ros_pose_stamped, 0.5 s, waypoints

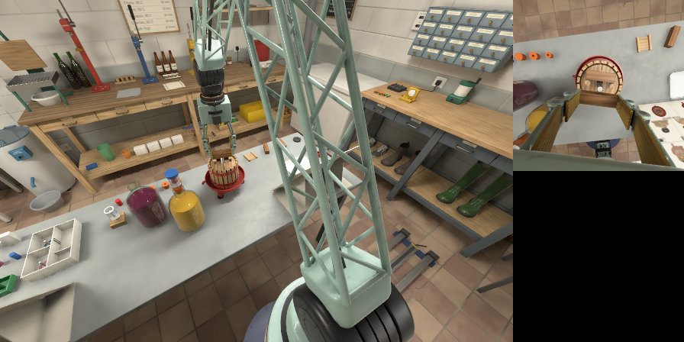R 736 -43 1042, -1 0 -100, -26 -97 0, 87. Camera 51 169 1588, 62 -36 -70, -50 -86 0
pose: {position: {x: 0.7357, y: -0.0429, z: 1.0423}, orientation: {x: -0.991, y: 0.131, z: 0.004, w: 0.002}}
gripper: {position: 0.0866}

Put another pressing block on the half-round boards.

pose: {position: {x: 0.7358, y: -0.0427, z: 0.9887}, orientation: {x: -0.991, y: 0.131, z: 0.001, w: 0.002}}
gripper: {position: 0.0719}
